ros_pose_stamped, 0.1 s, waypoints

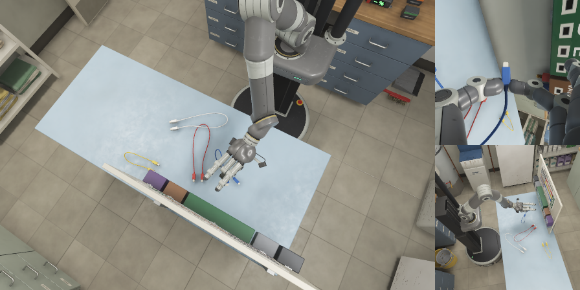R 672 7 173, 83 -16 -53, 48 -27 84, 6, tips 0 -18 158, 30 95 177, 0 12 159, -30 102 174. Base. Camera 822 112 1162, -25 -19 -95, -46 88 -6
pose: {position: {x: 0.6725, y: 0.0066, z: 0.1733}, orientation: {x: 0.719, y: 0.496, z: 0.341, w: 0.346}}
gripper: {position: 0.0061}
thumb: {thumb_x: 0.0000, thumb_y: -0.0178, thumb_z: 0.1576}
index: {index_x: 0.0303, index_y: 0.0949, index_z: 0.1765}
middle: {middle_x: 0.0000, middle_y: 0.0117, middle_z: 0.1593}
ring: {ring_x: -0.0303, ring_y: 0.1019, ring_z: 0.1736}
base: {forward: 0.0000, left: 0.0000, turn_left: 0.000}

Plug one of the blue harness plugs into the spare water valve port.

pose: {position: {x: 0.6760, y: -0.0163, z: 0.1854}, orientation: {x: 0.713, y: 0.473, z: 0.336, w: 0.393}}
gripper: {position: 0.0000}
thumb: {thumb_x: 0.0000, thumb_y: -0.0051, thumb_z: 0.1505}
index: {index_x: 0.0303, index_y: 0.0953, index_z: 0.1758}
middle: {middle_x: 0.0000, middle_y: -0.0080, middle_z: 0.1476}
ring: {ring_x: -0.0303, ring_y: 0.1016, ring_z: 0.1737}
